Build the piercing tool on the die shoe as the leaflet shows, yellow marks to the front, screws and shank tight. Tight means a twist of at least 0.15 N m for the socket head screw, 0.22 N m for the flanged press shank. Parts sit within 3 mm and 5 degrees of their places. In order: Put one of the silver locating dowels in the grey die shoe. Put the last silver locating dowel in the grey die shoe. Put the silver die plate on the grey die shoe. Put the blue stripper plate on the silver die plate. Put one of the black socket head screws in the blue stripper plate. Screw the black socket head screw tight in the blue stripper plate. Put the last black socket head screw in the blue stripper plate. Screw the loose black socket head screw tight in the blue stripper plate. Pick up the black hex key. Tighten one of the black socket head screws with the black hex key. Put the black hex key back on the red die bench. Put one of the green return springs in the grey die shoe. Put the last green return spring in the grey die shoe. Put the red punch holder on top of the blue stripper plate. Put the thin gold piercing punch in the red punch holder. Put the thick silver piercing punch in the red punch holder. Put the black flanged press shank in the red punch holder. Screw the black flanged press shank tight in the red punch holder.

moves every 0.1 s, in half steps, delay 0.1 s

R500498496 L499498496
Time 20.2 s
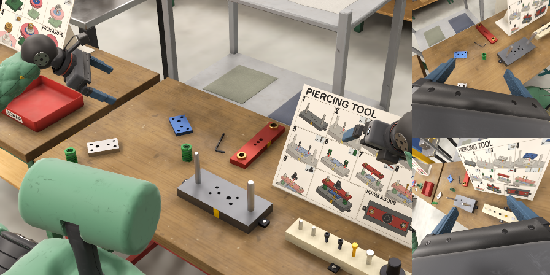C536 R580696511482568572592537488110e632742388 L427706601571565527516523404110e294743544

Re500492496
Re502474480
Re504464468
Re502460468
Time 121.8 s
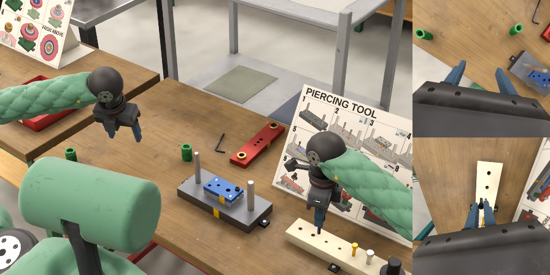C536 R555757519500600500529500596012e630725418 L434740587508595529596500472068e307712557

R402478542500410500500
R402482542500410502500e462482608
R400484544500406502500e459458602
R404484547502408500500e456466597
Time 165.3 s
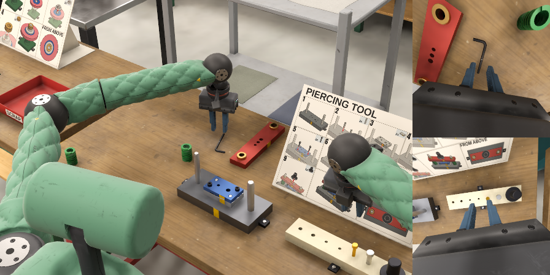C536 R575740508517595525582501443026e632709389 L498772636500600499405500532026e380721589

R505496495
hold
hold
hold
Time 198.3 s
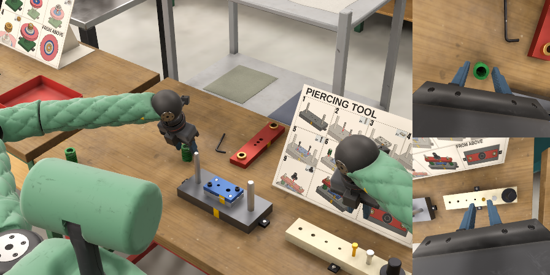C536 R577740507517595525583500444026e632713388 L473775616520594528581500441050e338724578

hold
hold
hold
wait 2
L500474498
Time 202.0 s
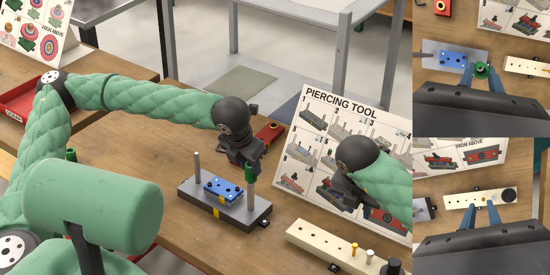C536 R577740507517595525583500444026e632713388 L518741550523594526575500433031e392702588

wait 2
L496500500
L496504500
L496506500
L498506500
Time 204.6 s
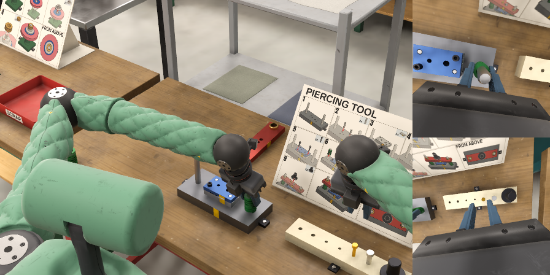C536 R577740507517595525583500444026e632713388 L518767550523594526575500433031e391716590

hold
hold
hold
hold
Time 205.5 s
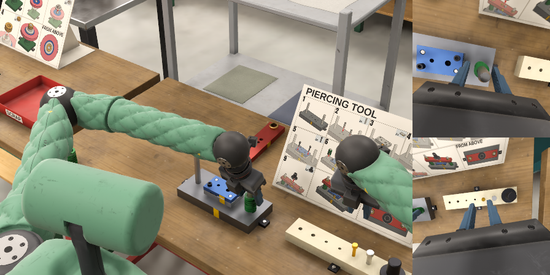C536 R577740507517595525583500444026e632713388 L518764551523594526575500433050e391715590

L492398501e501450494
L464410516500496500500e467460494
L432436532498494500500
L406458545498490500500
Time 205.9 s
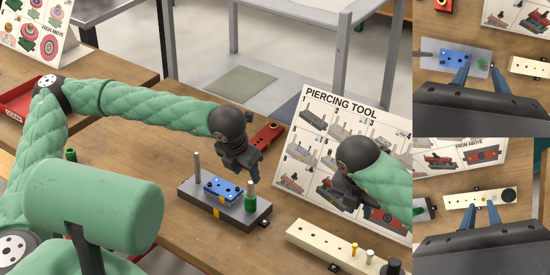C536 R577740506517595525583500444026e632713388 L513746553522594526576500435050e388705589

L397476548500486500500
L397486550500486500500e393510483
L395492549500486502500e394508477
L395496549500486502500e393512473
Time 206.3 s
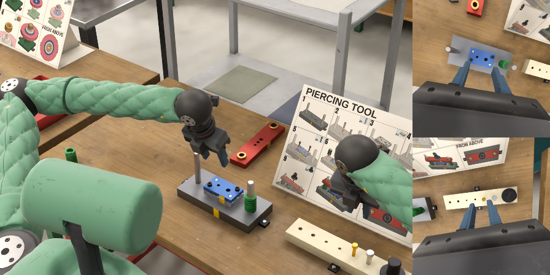C536 R577740507517595525583500444026e632713388 L493741563520594527581500442050e366705586

L397498548500486500500
L395500551500486500500
L395502551500486502500
L395504549500486502500e401518455
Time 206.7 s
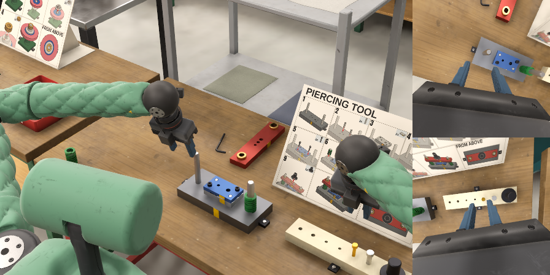C536 R577740507517595525583500444026e632713388 L471742574517594529587500450050e342708579

L397506548500486500500
L397506548500484500500
L399506548500486500500
L397508550500486502500
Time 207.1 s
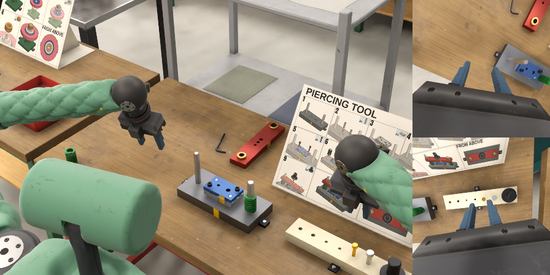C536 R577740507517595525583500444026e632713388 L449743584514594530592500460050e320713568

L397510548500486502500
L399512548500486500500
L399512548500486500500
L399514548500486500500
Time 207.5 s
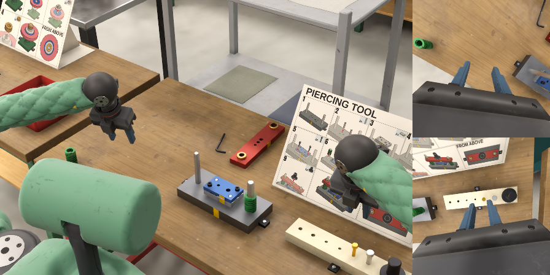C536 R577740507517595525583500444026e632713388 L428746595511594531595499469050e303717554

L399514548502486502500
L402516546502486502500
L400520546500484500500
L402524546500486500500
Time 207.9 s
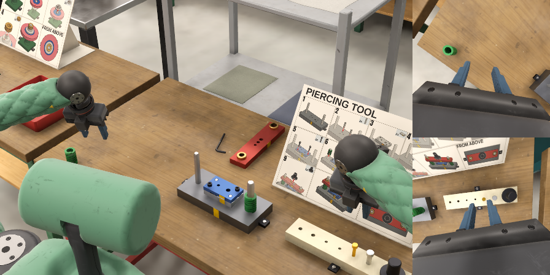C536 R577740507517595525583500444026e632713388 L406750606507595532598500479050e290721541

L406528543500488500500
L419532538500490500500
L436536528502492502500
L462538517502494502500
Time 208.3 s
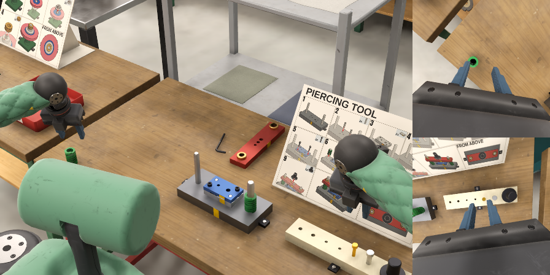C536 R577740507517595525583500444026e632713388 L388757615505595532599499487050e281722530

L485536504
L498520500
hold
L502496496
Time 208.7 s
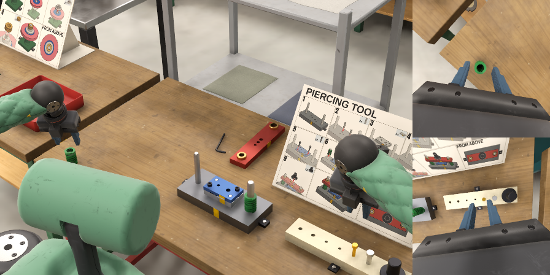C536 R577740507517595525583500444026e632713388 L384764617503595532599500489050e279723527

hold
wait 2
L502496496
L504496497
hold
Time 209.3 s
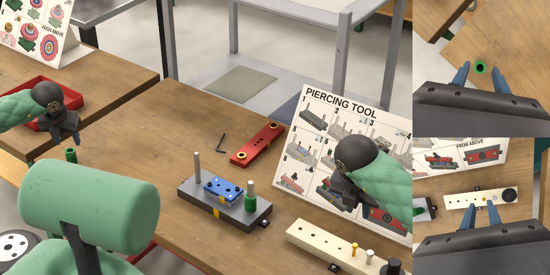C536 R577740507517595525583500444026e632713388 L385764616503595532599500489050e279723527

hold
hold
L499516496
L497536496
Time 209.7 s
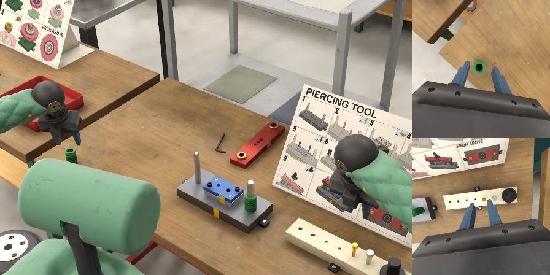C536 R577740507517595525583500444026e632713388 L385764616503595532599500489050e280723527

L496542498
L498536498
L502528498
L502518498
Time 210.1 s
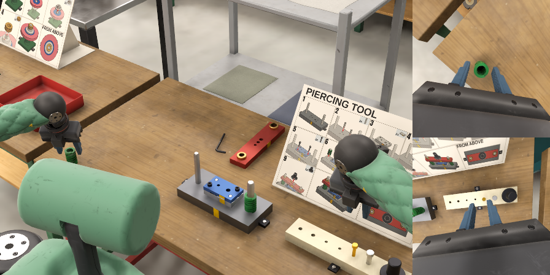C536 R577740507517595525583500444026e632713388 L384773616503595532599500489050e279723526

hold
L500500496
hold
hold
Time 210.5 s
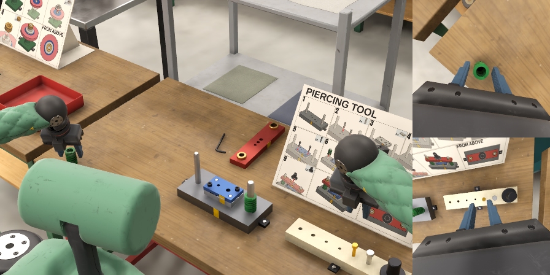C536 R577740507517595525583500444026e632713388 L385775616503595532599500489050e279723526

L500496498500500500469
hold
hold
hold
hold
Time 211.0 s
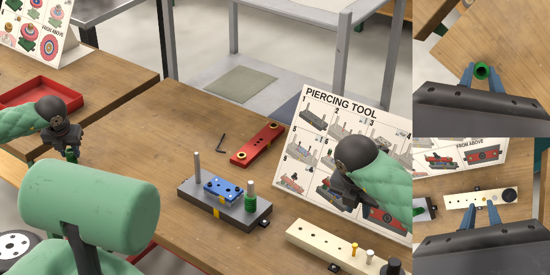C536 R577740507517595525583500444026e632713388 L385775616503595532599500489031e279723526

hold
L509474495
L522450489500502500500
L551438478500506500500
L579438467500508500500
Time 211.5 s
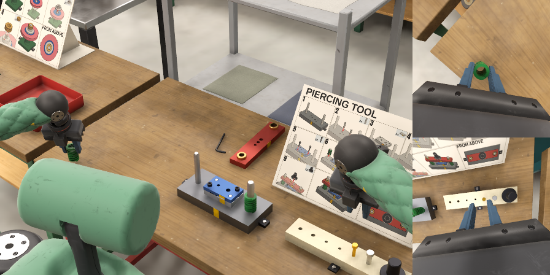C536 R577740507517595525583500444026e632713388 L388769615504595532599500488031e280723527

L595444463500510500500
L599450462500510500500
L602452460500510500500
L602452460500510500500
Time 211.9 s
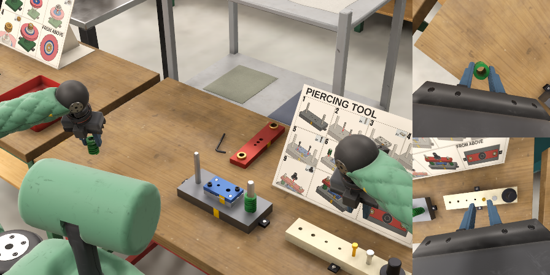C536 R577740507517595525583500444026e632713388 L408758608506595532598500481031e288723539

L600456460500510500500e572490573
L604456458500510500500e575484576
L606456459500510500500
L602460460500510498500
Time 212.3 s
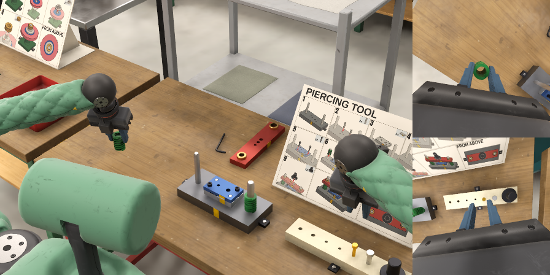C536 R577740507517595525583500444026e632713388 L429750600508595531597501474031e302721554

L604462458500510498500
L604462458500510500500
L606462459500510500500e605484567
L604464458500510500500e606476559
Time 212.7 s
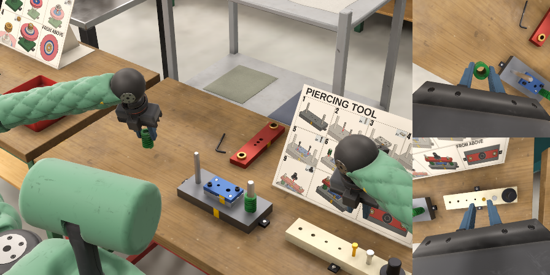C536 R577740507517595525583500444026e632713388 L451742592510595531594500467031e320718568

L606468457500510500500
L602472458500510500500
L593480463500510498500
L578490469500508498500
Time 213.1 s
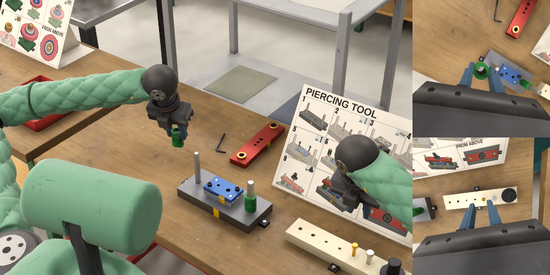C536 R577740507517595525583500444026e632713388 L473737583512595530592500461031e341714579

L551506478
L526518489
L507514495
hold
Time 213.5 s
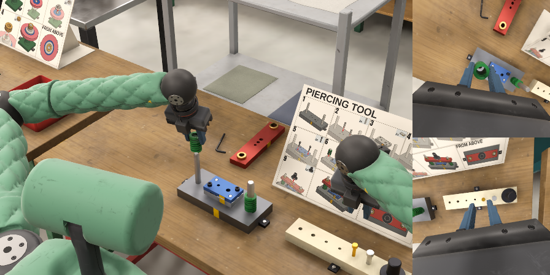C536 R577740507517595525583500444026e632713388 L483739580513595529591500458031e353713583

hold
hold
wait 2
L496498500
hold
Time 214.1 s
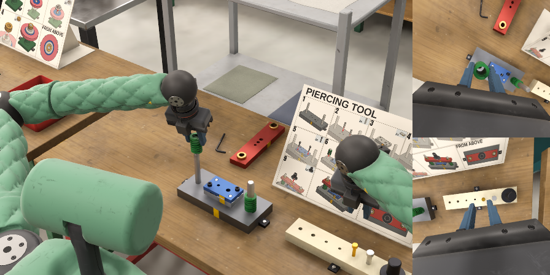C536 R577740507517595525583500444026e632713388 L483739580514595529591500458031e354714584

L496498500
hold
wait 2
L498500500
L496504500e504500500
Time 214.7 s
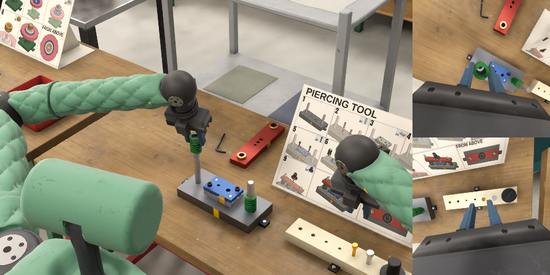C536 R577740507517595525583500444026e632713388 L482739580514595529591500458031e353714583

L496506498
L498506498
L498508498
L498506500
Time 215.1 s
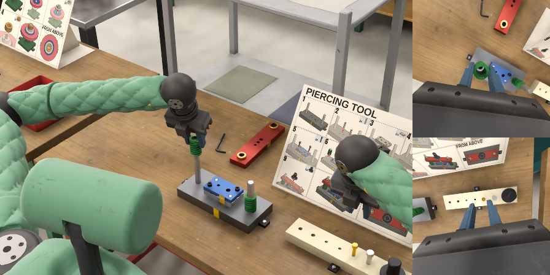C536 R577740507517595525583500444026e632713388 L482741580514595529591500458031e353714583

L498502500
hold
L498498498
hold
L496500498
